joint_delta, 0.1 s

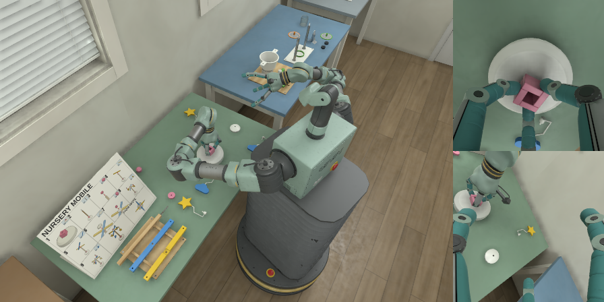R joints 60 56 -38 144 -137 78 -92, 451 -118 319, 62 65 -45, 78 -57 25, 142, tips 0 -82 147, 71 41 147, -71 41 147. L joints 70 32 -76 104 -147 120 -82, 478 134 62, 0 0 -100, -35 -94 0, 32, tips 0 26 146, 16 -10 145, -23 -13 146. Torso joints 276. Base. Camera -297 736 1298, 45 -42 -79, -68 -73 0

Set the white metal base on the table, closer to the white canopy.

R499501500501500500501500 L502499500500501502500486t500479490i482509490m525520482 B500500500
